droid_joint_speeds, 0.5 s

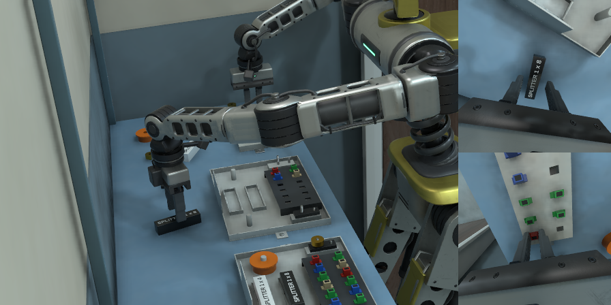R joints 85 100 -106 110 -97 70 -79, 286 -485 31, 0 0 -100, 100 0 0, 18. L joints 84 -1 -100 47 -87 78 -119, 550 3 44, 0 0 -100, -23 97 0, 46. Torso joints 440. Base. Camera 579 1427 897, -10 -88 -46, -98 16 -10

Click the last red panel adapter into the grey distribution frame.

[0.01, 0.02, 0.03, 0.02, 0.00, 0.04, 0.00, 0.93, 0.00, 0.01, 0.00, 0.01, 0.00, 0.00, 0.01, 0.58, 0.000, 0.000, 0.000, 0.000]
